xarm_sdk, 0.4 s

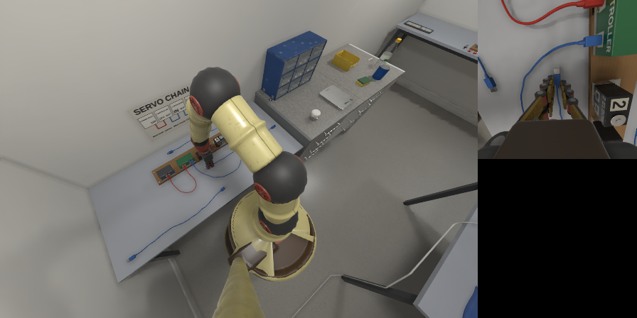R 497 69 841, 0 0 -100, 100 -1 0, 14. Base. Camera 33 157 1728, 39 -26 -88, -55 -84 0
arm.set_servo_cartesian([496.6, 68.9, 840.8, -179.9, -0.2, 89.2])
arm.set_gripper_position(89)
base.move(0.0, 0.0, 0.0)

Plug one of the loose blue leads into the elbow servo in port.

arm.set_servo_cartesian([491.0, 61.6, 898.4, -179.7, 0.2, 61.8])
arm.set_gripper_position(0)
